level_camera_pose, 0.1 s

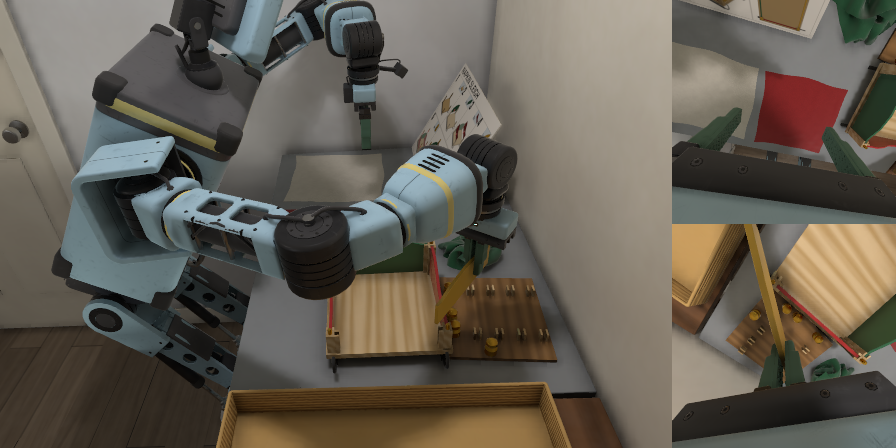R 201 601 695, 0 100 0, -79 0 62, 5. L 31 517 1091, -1 100 0, -1 0 -100, 110. Base. Camera 1527, -4 58 81, 100 7 0
R550650424500600500421500562005 L508629523499600500499500400110 B500500500

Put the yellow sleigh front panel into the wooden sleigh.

R545651421500600500431500573000
